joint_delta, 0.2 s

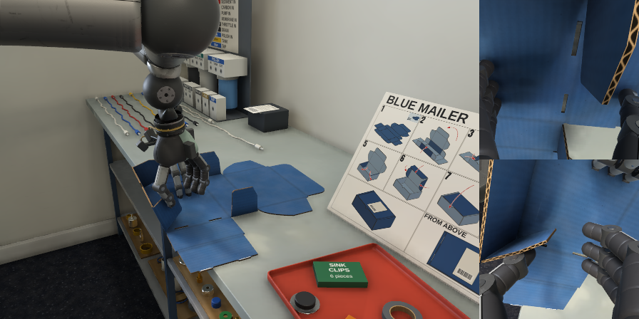R joints 87 22 -103 103 -73 -13 148, 494 -55 871, 12 5 -99, 91 38 13, 50, tips 0 -35 145, 23 33 146, 0 33 146, -23 33 146. L joints 92 21 -121 90 -59 0 68, 543 122 817, 4 -1 -100, 1 100 -1, 126, tips 0 76 144, 23 -75 146, 0 -74 146, -23 -74 146. Torso joints 756. Base. Camera 254 -783 1265, 43 82 -39, 89 -46 0

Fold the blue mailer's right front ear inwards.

R502435472463505538532498t500501500i500500500m500500500r500500500 L495492494497500489504500t500497501i500506503m500500501r500500500 T499 B500500500
